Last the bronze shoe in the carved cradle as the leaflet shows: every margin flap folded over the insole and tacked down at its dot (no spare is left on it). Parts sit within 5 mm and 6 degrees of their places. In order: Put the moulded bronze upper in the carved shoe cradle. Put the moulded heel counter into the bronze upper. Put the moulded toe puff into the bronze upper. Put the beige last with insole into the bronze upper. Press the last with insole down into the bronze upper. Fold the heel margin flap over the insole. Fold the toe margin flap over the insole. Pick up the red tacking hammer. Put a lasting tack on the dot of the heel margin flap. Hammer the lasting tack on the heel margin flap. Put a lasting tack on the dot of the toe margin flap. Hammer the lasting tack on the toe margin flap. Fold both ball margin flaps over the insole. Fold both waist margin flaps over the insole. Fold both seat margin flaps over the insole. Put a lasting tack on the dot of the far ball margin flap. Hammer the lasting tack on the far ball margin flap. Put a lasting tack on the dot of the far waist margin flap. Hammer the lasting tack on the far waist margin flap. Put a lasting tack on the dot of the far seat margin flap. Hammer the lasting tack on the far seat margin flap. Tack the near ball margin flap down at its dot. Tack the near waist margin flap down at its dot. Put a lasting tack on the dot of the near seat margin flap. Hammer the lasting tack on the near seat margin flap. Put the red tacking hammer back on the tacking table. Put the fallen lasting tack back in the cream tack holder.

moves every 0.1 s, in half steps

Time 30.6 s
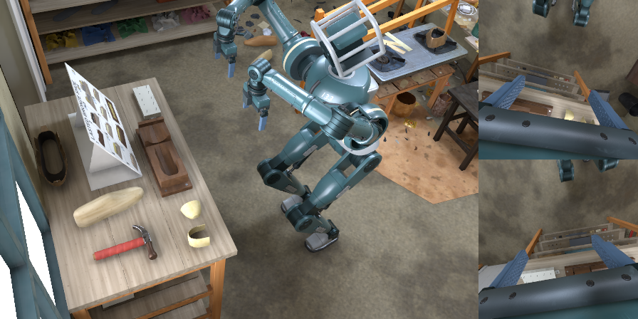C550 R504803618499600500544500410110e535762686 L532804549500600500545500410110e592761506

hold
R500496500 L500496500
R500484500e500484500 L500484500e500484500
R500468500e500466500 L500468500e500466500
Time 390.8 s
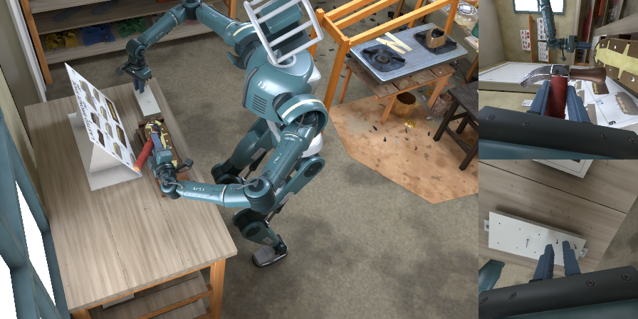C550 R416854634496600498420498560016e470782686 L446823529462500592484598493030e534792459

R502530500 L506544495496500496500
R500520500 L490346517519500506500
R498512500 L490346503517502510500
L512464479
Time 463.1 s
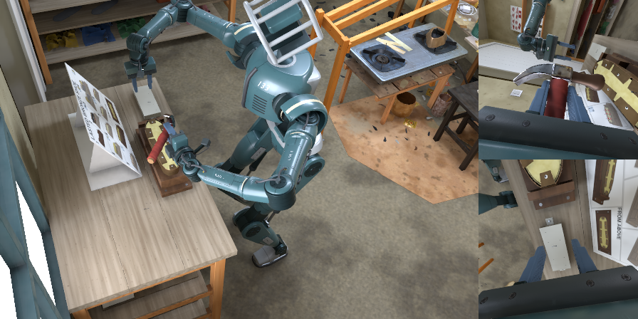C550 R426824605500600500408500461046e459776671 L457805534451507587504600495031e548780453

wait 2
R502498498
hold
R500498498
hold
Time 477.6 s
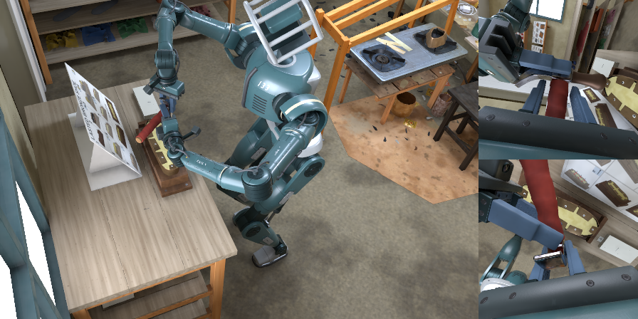C550 R456803557500600497411501545025e454755633 L452802551466503594498600496042e531781461

L500500500500500500460
L502500500500500500467
hold
hold
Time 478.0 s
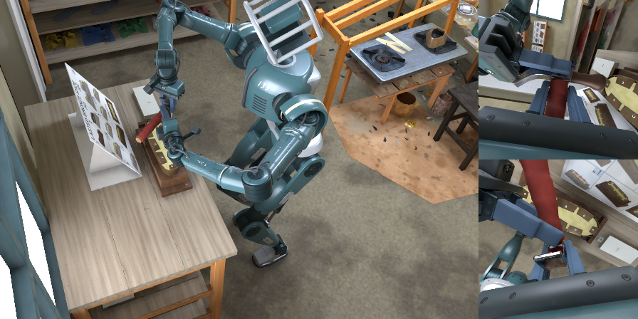C550 R456803557499600497411501545025e454755634 L452802551466503594499600496031e531781460

L500500500
hold
hold
R500498500500500500521
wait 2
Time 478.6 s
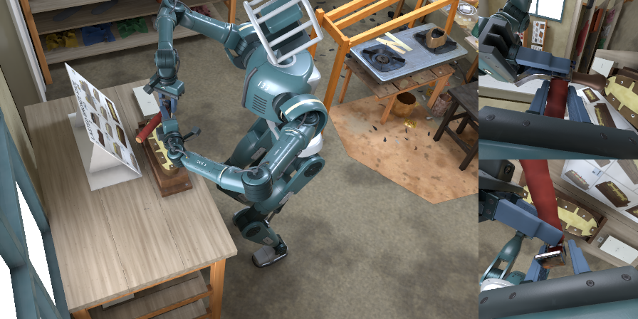C550 R456803557499600496411501545039e454755634 L452802551466504594498600496031e531781460

hold
hold
hold
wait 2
R500492500
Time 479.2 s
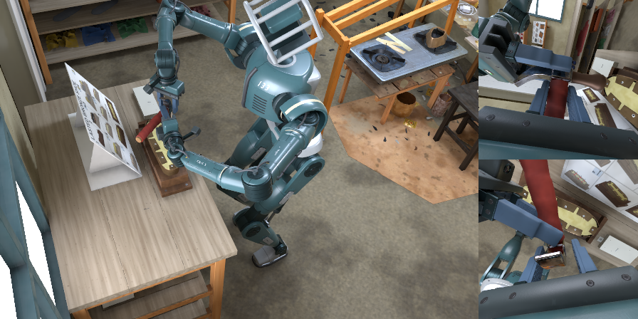C550 R456803557499600497411501545046e454755634 L452802551466504594498600496031e531781461

R500476502e506484499
R500454502e510476499
R500432502e514470497
R495428515500496500500e515472507
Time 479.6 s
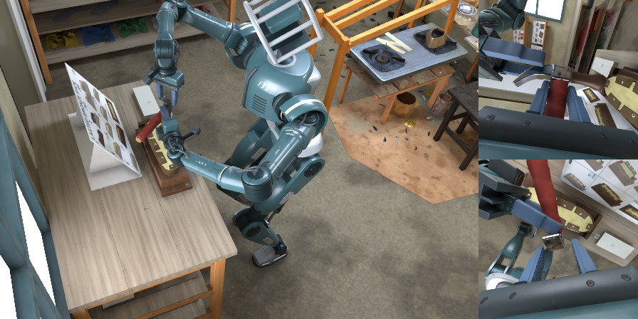C550 R456791558499600497411501545046e456750633 L452802551466504594498600496031e531781461

R487438533500492500500
R476458559500486500500
R464480584502480500500
R457508591502474500500
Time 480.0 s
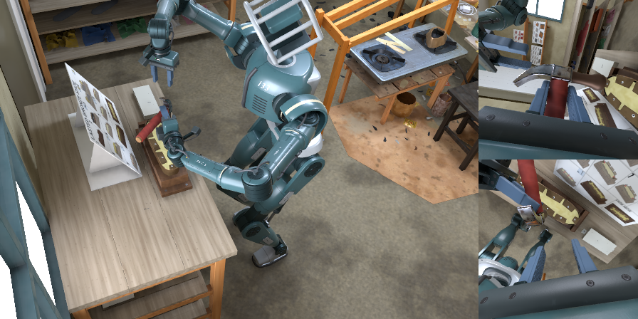C550 R449784573500600497406501533046e457749643 L452802551466504594498600496031e531781460

R454534583502468500500
R455558573502462500500
R456576563502458500500
R454586559502456500500e503548552
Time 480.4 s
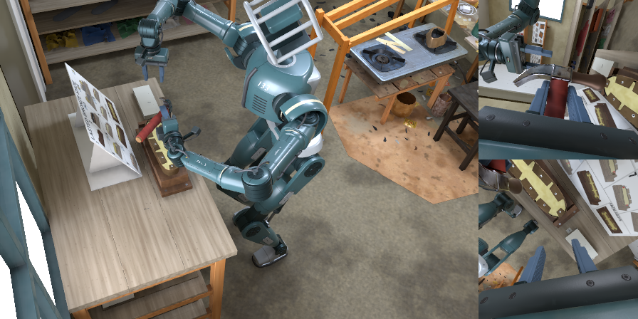C550 R439798588500600498400500504046e457760658 L452802551466504594498600496031e531781460

R453588557502454500500e507544548
R455588555502454500500e509546545
R455588555500456500500e510544539
R461576550500462500500
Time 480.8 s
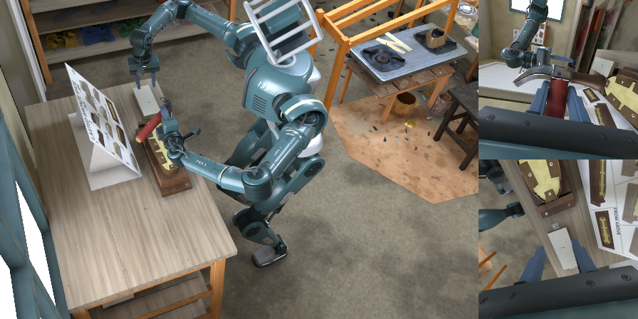C550 R429818601501600499404501471046e458770668 L452802551466504594498600496031e531781460

R472554537502472502500
R484530520502484502500
R493512507500494500500
R498502502
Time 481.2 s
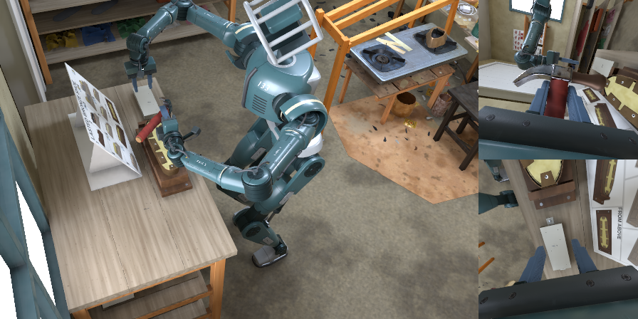C550 R426824605501600500408501461046e459774671 L452802551466504594498600496031e531781460

hold
hold
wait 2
R502498498
hold
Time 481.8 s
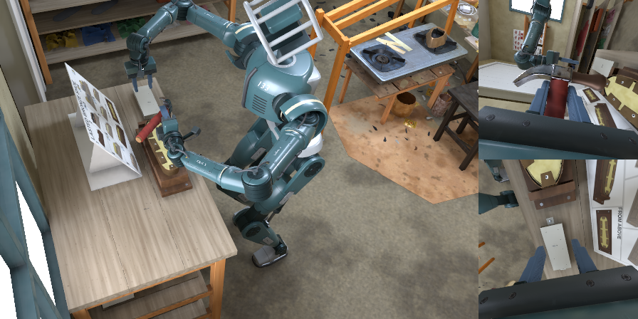C550 R426823604501600500408501461046e459774671 L452802551466504594498600496031e531781460

hold
hold
L488498501515494507500
L476498502525488512500
L482500500519490506500
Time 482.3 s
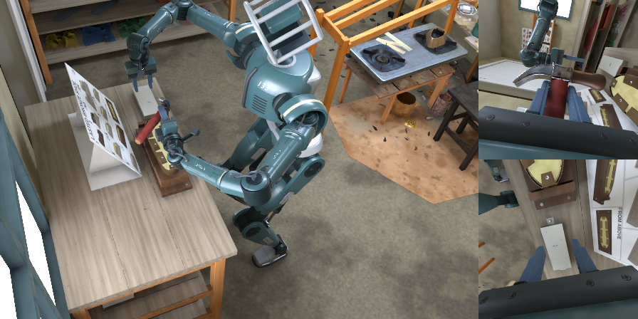C550 R426823604501600500408501461046e459774671 L449802552462493592494600505031e531789461

L496522498504496500500
L507646489479500492500
L512732481464500485500
L504544496496500496500e498504502
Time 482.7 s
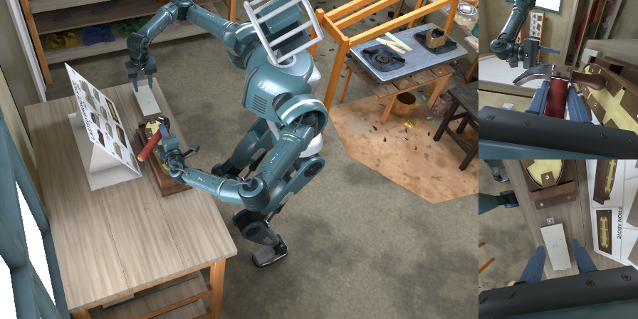C550 R426823604501600500408501461046e459774671 L450826550461502592497600497035e530797463

L497342514519500506500
L499324514508502503500
L516420500485502489500
L513486491485500489500
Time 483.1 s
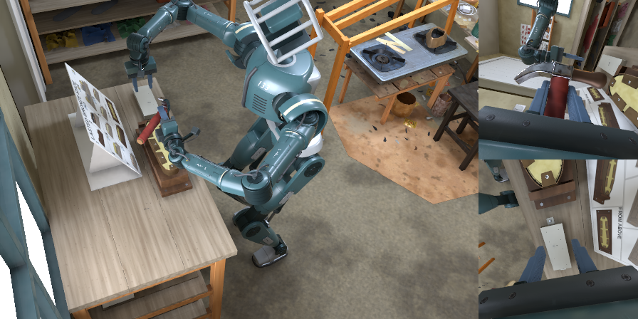C550 R426823605501600500408501461046e459774671 L451802551461500592499600500031e532783460

L503496494494500497500
hold
hold
L483498530508500503500
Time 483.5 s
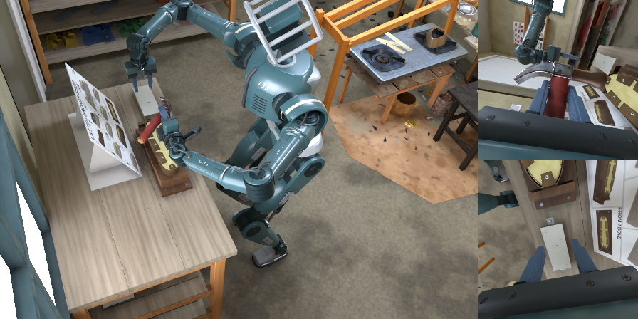C550 R426823604501600500408501461046e459774671 L451802550461504592501600496031e532780460

L466498558513498509500
L459502568515498509500
L462500562515500509500
L478498538
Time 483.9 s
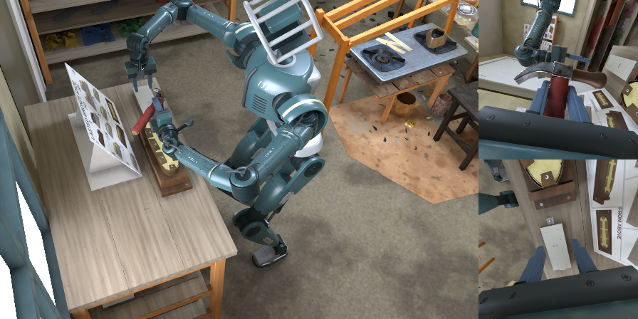C550 R426823604501600500408501461046e459774671 L443802564461492592495600506031e522791468

L495522511500500500500
L505646489479498492500
L510734481464498485500
L502544496494500497500
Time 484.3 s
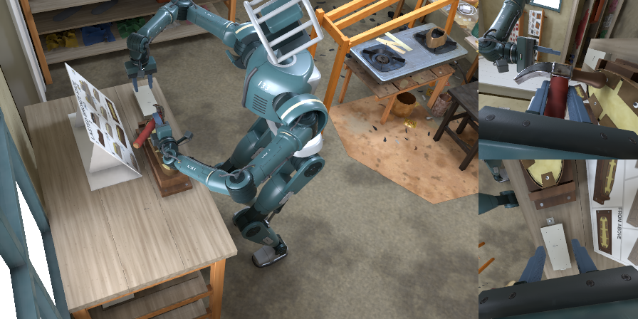C550 R426823604501600500408501461046e459774671 L443826563461503592498600497034e520799471

L495338513519500506500
L503322514508502503500
L518426500485502489500
L513488493485500489500
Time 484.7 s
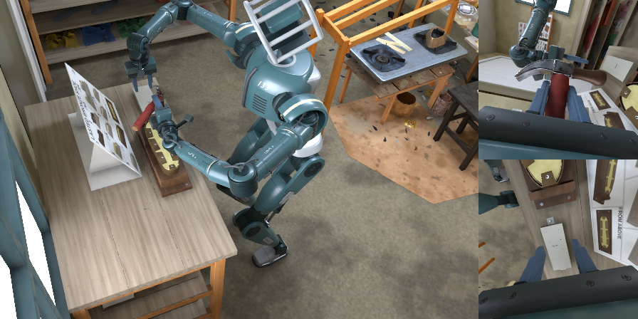C550 R426823605501600500408501461046e459774671 L444802565461501592500600499031e521784468

hold
hold
L500498500
L502498498500500502500
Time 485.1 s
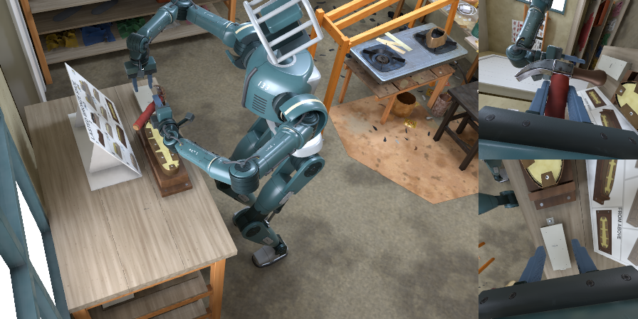C550 R426823604501600500408501461046e459774671 L444802564461504592502600496031e522782467

L505500491493502509500
L510500481486502519500
L519500468479504532500
L524502457472506541500
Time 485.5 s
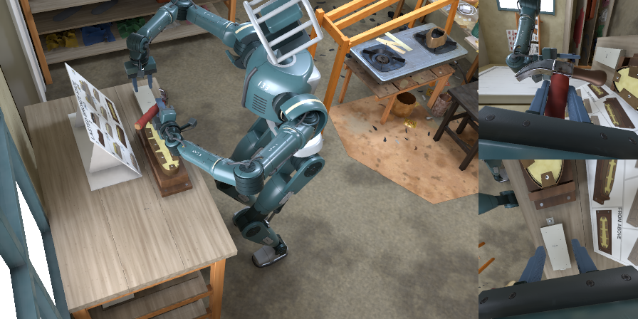C550 R426823604501600500408501461046e459774671 L447802559462509592483597483031e525779465

L525504451466508546500
R500500500 L525506451464510546500
L523506451466510546500
L521508452466510546500
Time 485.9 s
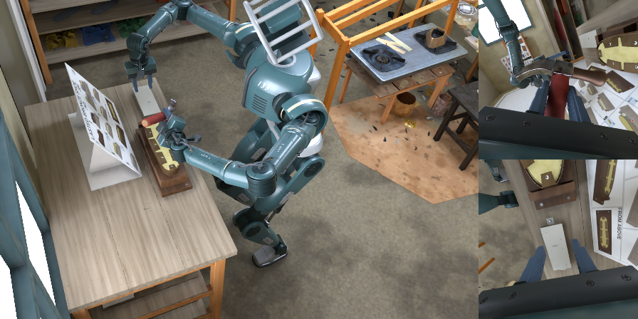C550 R426823604501600500408501461046e459774671 L453804548463521591449577462031e533774460

L521510450466510546500
L521512450466512544500
L519516452464514542500
L517516450464514542500
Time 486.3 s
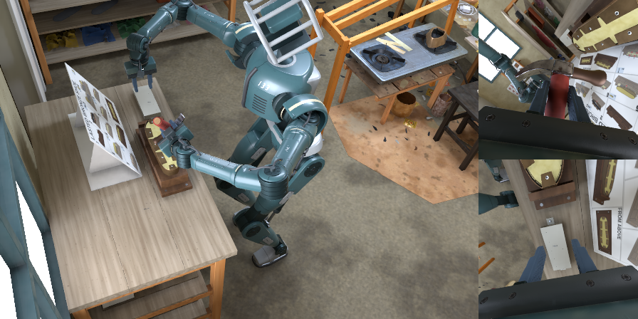C550 R426823604501600500408501461046e459774671 L457807537463533587424543451031e542772456

L517518450464514542500
L515520450464516542500
L515522452464516540500
L511522451464516540500
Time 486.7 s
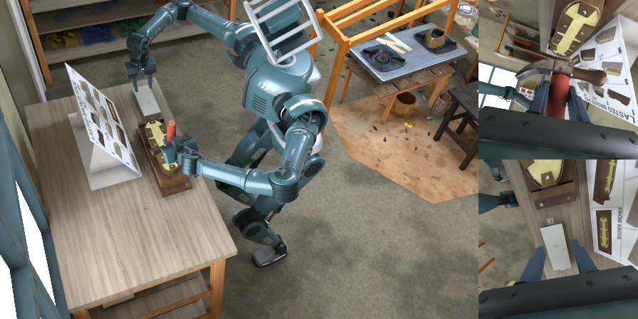C550 R426823604501600500408501461046e459774671 L461812525461545580411503455031e549771453

L511524453462518538500
L511526453461520536500
L509528453461520536500
L507530451461520536500
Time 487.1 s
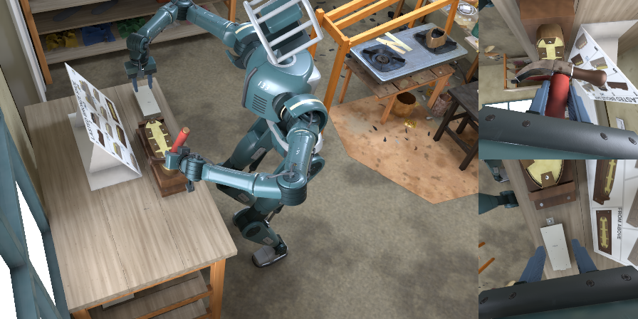C550 R426823604501600500408501461046e459774671 L463818515458556571410466474031e555772452

L507532453459520534500
L506532455459520532500
L504532457459522532500
L504534455459524530500
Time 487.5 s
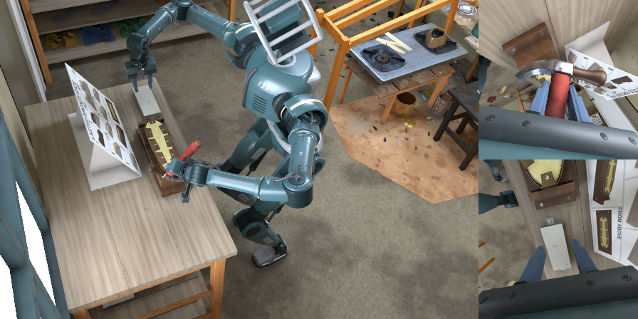C550 R426823604501600500408501461046e459774671 L464826505454566559420441504031e559773451

L504536455457524528500
L502536458457524528500
L500536458456524526500
L500536458456524524500
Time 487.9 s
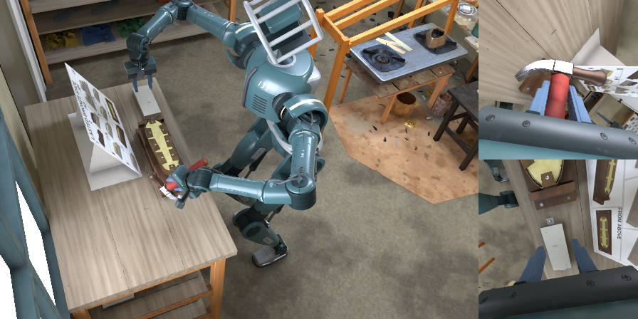C550 R426823604501600500408501461046e459774671 L465835495449574544437433540031e562775450

L498534460456524524500
L498534462456524522500
L498534462454526521500
L498534462454526521500
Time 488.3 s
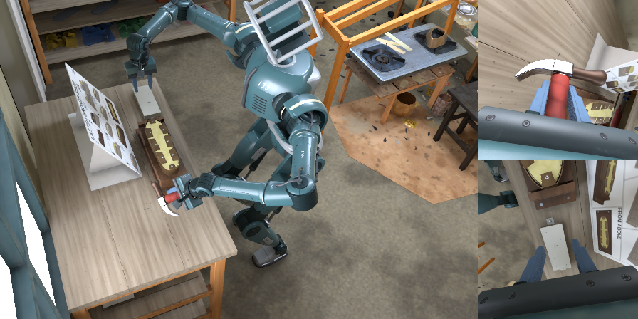C550 R426823604501600500408501461046e459774671 L464843486444578529459444572031e562775450

L498532464454526519500
L499530466451526517500
L497528466451524515500
L497528466453524515500
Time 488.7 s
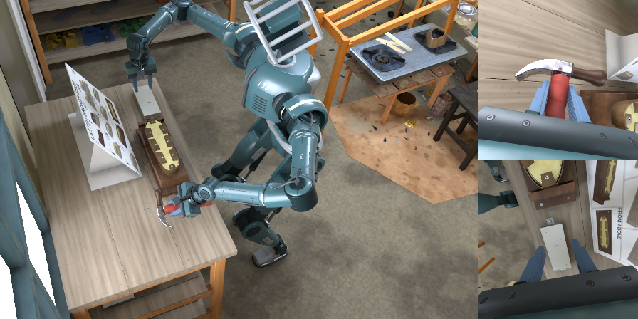C550 R426823604501600500408501461046e459774671 L464850479438578511481472594031e562776450

L497528468453524513500
L497528470455522510500
L498536480467518507500
L499542488480510506500e496534498
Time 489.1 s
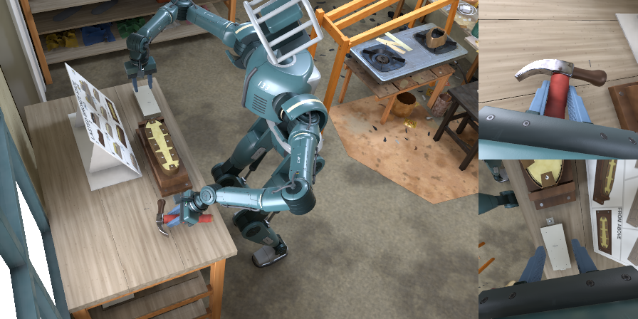C550 R426823604501600500408501461046e459774671 L463858473434575499497499600031e561780450

Re500502500 L500542496492504503500e500538500
L502534498
L500520500
L500508500
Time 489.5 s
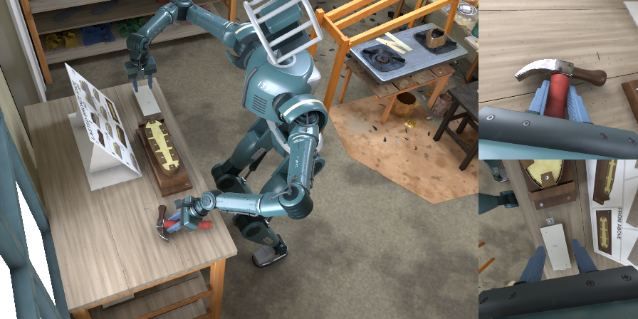C550 R426823604501600500408501461046e459774671 L463865473434575498498501600031e560786450

L500500500
hold
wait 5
L500496500500500500520
hold
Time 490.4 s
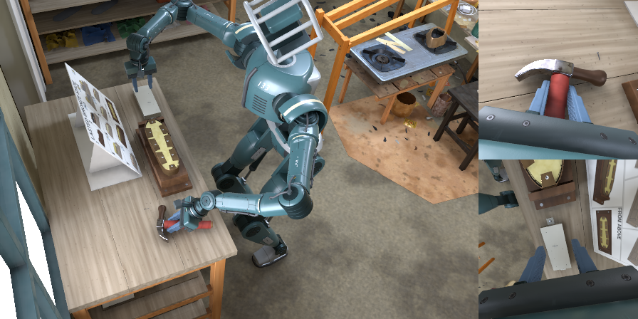C550 R426823604501600500408501461046e459774671 L463864473434575498498501600035e560786450

hold
hold
hold
L502502500
hold
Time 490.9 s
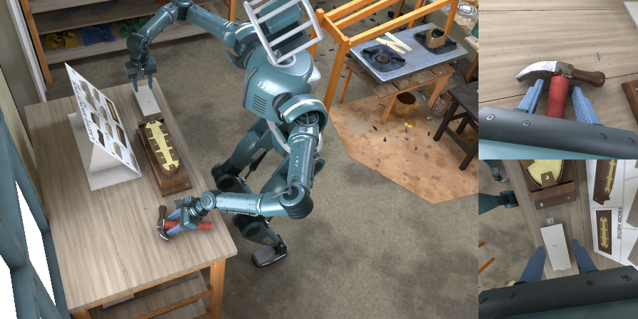C550 R426823604501600500408501461046e459774671 L463864473434575498498501600051e560786450

hold
L498500500500500496500
L498500500498500484500
L498498500499498470500
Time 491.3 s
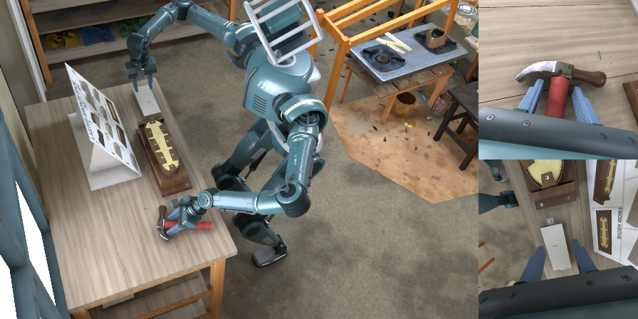C550 R426823604501600500408501461046e459774671 L463864473440580497498502600051e558784450

L496494500500498456500e443468514
L498496500501498446500
L502500504502498441500
L507502505502500441500
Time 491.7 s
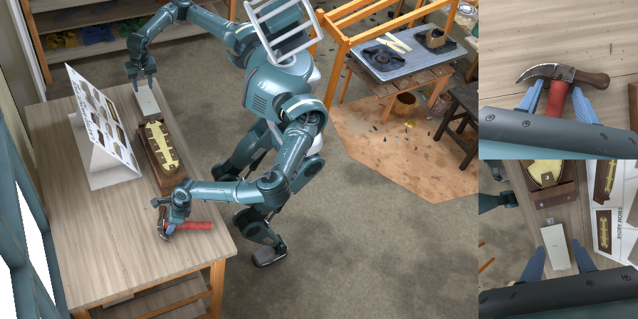C550 R426823604501600500408501461046e459774671 L463864473477597497498502600051e542778455

L511506505502500441500
L512508503500498442500
L512508503500498442500
L510504501501500450500
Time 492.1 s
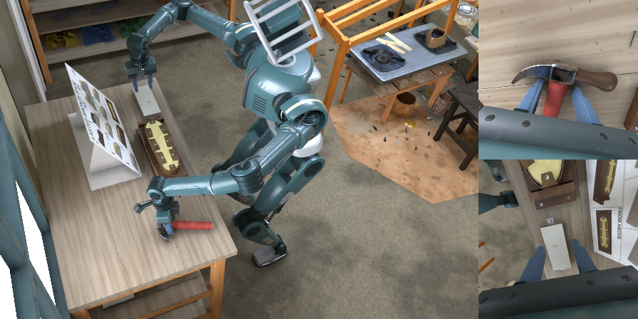C550 R426823604501600500408501461046e459774671 L465865473521598498498502600051e524780466

L508502501502500464500
L504500500500498476500
hold
hold
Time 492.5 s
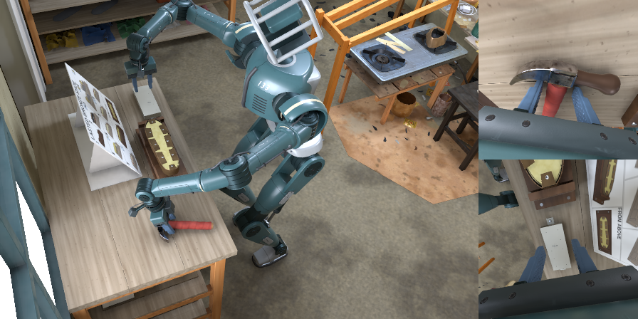C550 R426823604501600500408501461046e459774671 L466865473535594499498502600051e515784473

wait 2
L500500500
hold
L502502498502500500500
L504506498504502502500
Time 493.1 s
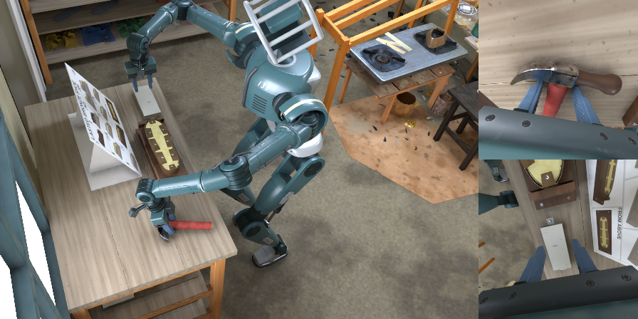C550 R426823604501600500408501461046e459774671 L466865473535594499498501600051e516785473

L504508498
L504506496
L504508496502500500500
hold
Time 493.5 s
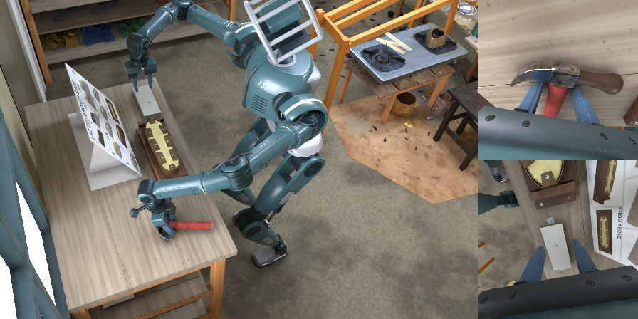C550 R426823605501600500408501461046e459774671 L466866473534594501499500600050e516785472

hold
L504508498500500500460
L504508498500500500460
L502508500502500498460
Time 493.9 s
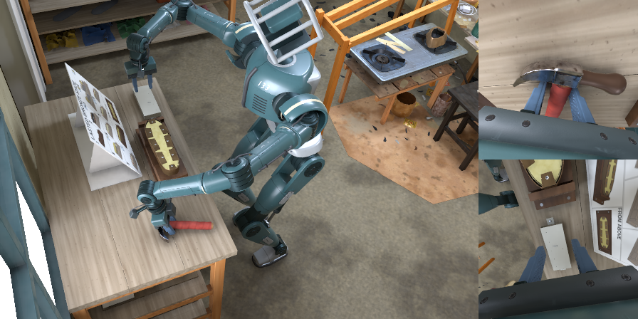C550 R426823604501600500408501461046e459774671 L466866472533594500499500600035e517785472

L502508504502500498461
hold
hold
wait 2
L503494506
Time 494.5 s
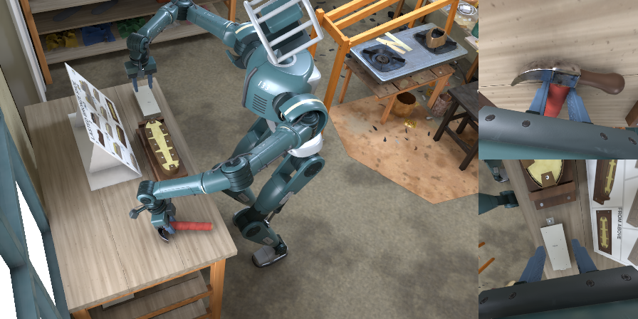C550 R426823604501600500408501461046e459774671 L467866472534594500499500600031e517785472

L502478504
L498458498500506500500
L496450496500514500500
L489462491500530500500
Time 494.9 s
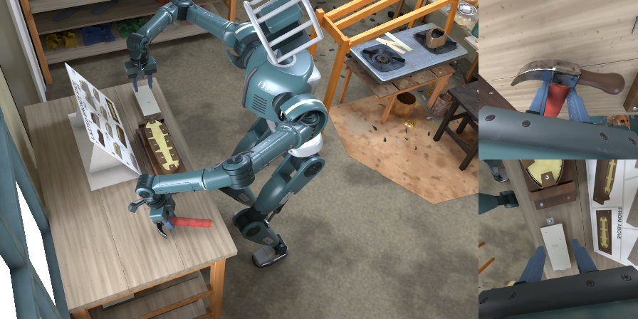C550 R426823604501600500408501461046e459774671 L466858472534594498507500600031e517781471

L484482483500544500500
L480494482500552502500
L480498482500556502500
L478498482500558500500
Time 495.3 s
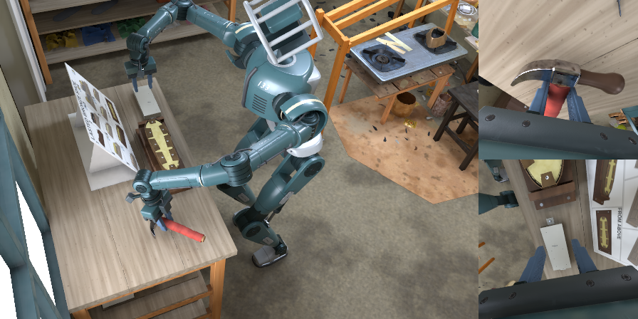C550 R426823604501600500408501461046e459774671 L462857468530594485546499589031e516780473

L478498482498558500500
L478498484500556502500e498488502
L478496484500556502500
L478496484500556500500
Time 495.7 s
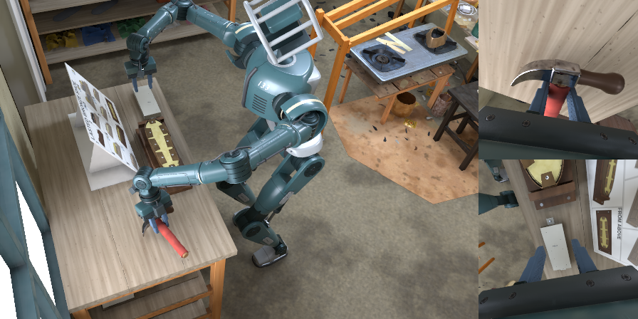C550 R426823604501600500408501461046e459774671 L457857464521594473580500560031e515778474

L478498482500556500500
L478498482500556502500
L478498484500556500500
L477496486500556500500
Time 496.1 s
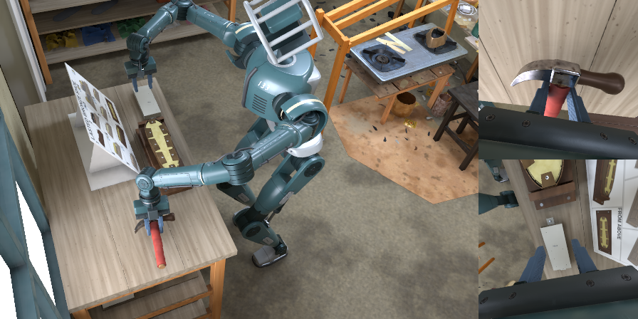C550 R426823604501600500408501461046e459774671 L452857460508594467598499521031e517777472

L477496488500556500500
L477496486500556500500
L477498486500556500500
L479498488500556500500
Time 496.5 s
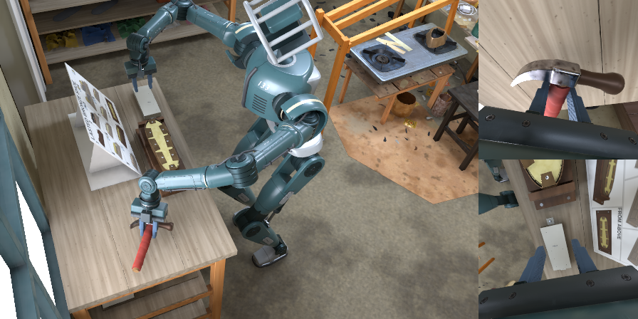C550 R426823604501600500408501461046e459774671 L447856457493594467597500477031e520777469

L479498488500556502500
L479498488500556502500
L477498490500556500500
L477496490498558500500e507506491
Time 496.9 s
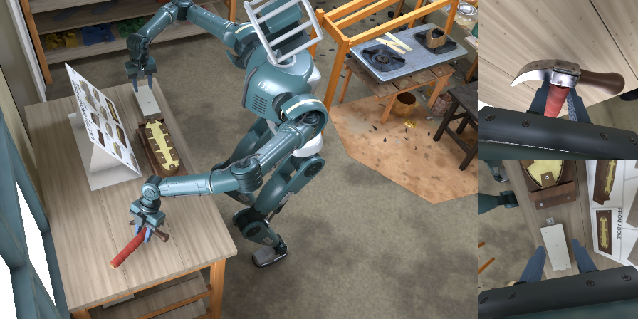C550 R426823604501600500408501461046e459774671 L442856454479594473579500438031e523779466

L479496490498558500500e505504493
L481498490500556500500
L481500490500554500500
L485512491500542500500
